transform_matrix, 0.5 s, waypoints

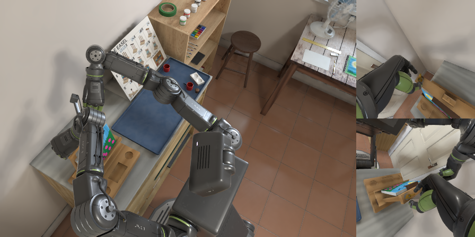R 549 -51 370, 16 13 -98, -63 77 0, 15, tips 15 26 124, 15 68 126, 7 43 74, -10 40 66, -21 39 59. L 535 137 372, 19 -10 -98, -49 -87 -1, 15, tips 15 -25 125, 15 -68 125, 7 -43 74, -9 -40 66, -22 -39 59. Base. Camera 49 358 1276, 19 -51 -84, -87 -49 10
right matrix: -0.757 -0.633 0.161 0.549 -0.619 0.774 0.131 -0.051 -0.208 0.000 -0.978 0.370; gripper: 0.015; thumb: 0.015 0.026 0.124; index: 0.015 0.068 0.126; middle: 0.007 0.043 0.074; ring: -0.010 0.040 0.066; little: -0.021 0.039 0.059
left matrix: 0.853 -0.487 0.188 0.535 -0.477 -0.874 -0.096 0.137 0.211 -0.008 -0.977 0.372; gripper: 0.015; thumb: 0.015 -0.025 0.125; index: 0.015 -0.068 0.125; middle: 0.007 -0.043 0.074; ring: -0.009 -0.040 0.066; little: -0.022 -0.039 0.059
base: 0.000 0.000 0.000

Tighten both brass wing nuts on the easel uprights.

right matrix: -0.758 -0.632 0.161 0.549 -0.619 0.775 0.131 -0.052 -0.208 0.000 -0.978 0.356; gripper: 0.008; thumb: 0.015 0.030 0.125; index: 0.015 0.062 0.126; middle: 0.006 0.043 0.072; ring: -0.010 0.041 0.066
left matrix: 0.879 -0.435 0.193 0.534 -0.427 -0.900 -0.086 0.138 0.211 -0.007 -0.977 0.357; gripper: 0.006; thumb: 0.015 -0.031 0.125; index: 0.015 -0.062 0.125; little: -0.021 -0.039 0.059
base: 0.000 -0.001 0.000
